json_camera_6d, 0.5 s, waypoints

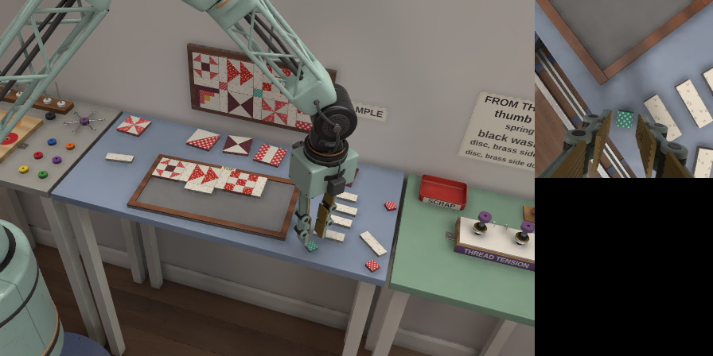R 105 123 1233, -5 73 68, 86 -32 41, 36. Base. Camera 972, 3 -74 -67
{"arm": {"position": [0.105, 0.123, 1.233], "rotation": [-0.512, -0.601, 0.614, 0.857, -0.316, 0.406], "gripper": 0.036}, "base": [0.000, 0.000, 0.000]}

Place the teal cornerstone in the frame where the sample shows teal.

{"arm": {"position": [0.107, 0.147, 1.253], "rotation": [-0.518, -0.586, 0.623, 0.855, -0.327, 0.403], "gripper": 0.036}, "base": [0.000, 0.000, 0.000]}
